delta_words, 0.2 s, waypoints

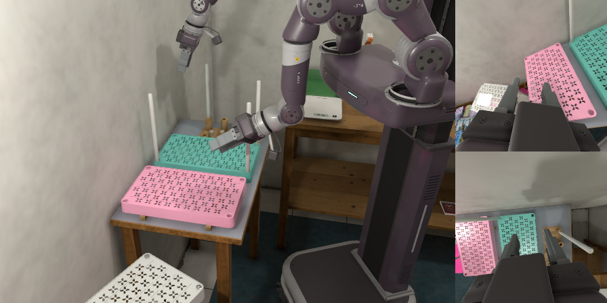R -155 499 1388, -32 95 4, 14 0 99, 50. L -28 588 992, -85 53 8, 41 55 73, 46. Base. Camera 819, 0 52 85, 100 1 0

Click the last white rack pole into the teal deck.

R right 29 away 51 cw 7 L right 0 B500500500
